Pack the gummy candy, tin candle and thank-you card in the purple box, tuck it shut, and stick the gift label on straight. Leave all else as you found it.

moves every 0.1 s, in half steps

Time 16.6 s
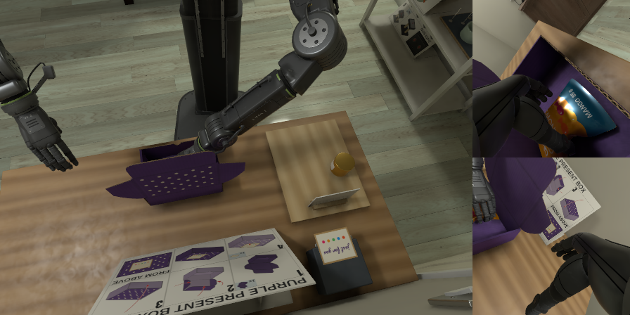C565 R404655325500600500554500416081t513490603i518589604m503590605r489590602l476588586e359591409 L472697331503599486598500522076t513505605i518416605m503417605r489416603l477417589e547610367

L524382532501486502500
L547402540502476503500
L569426545502468503500
L595456544504464502500
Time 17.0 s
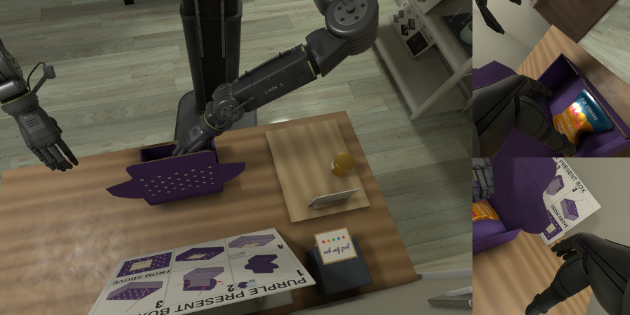C565 R404655326500600500554500416081t513490603i518589604m503590605r489590602l476588586e359591409 L479679336503599487594501534078t513506605i518415605m503415605r489415603l477417588e562601371

L614480538505462504500
L623496534505462504500
L628502531505462504500e600508575
L629502525504462502500
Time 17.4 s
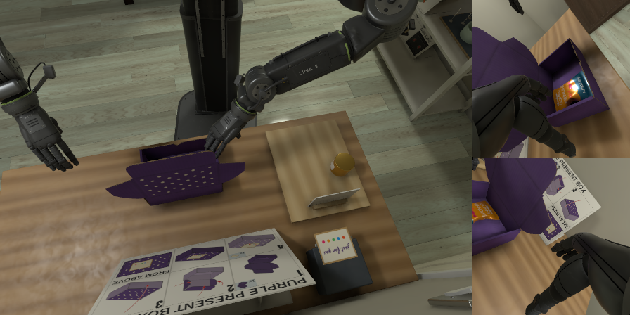C565 R405655326500600500554500416081t513490603i518589604m503590605r489590602l476588586e359591409 L499677342504599490584503555078t513506605i518415605m503415605r489415603l477417588e582603382

L629504518504462502500
L629506511504462502500
L629508504504462502500
L630510496504462502500
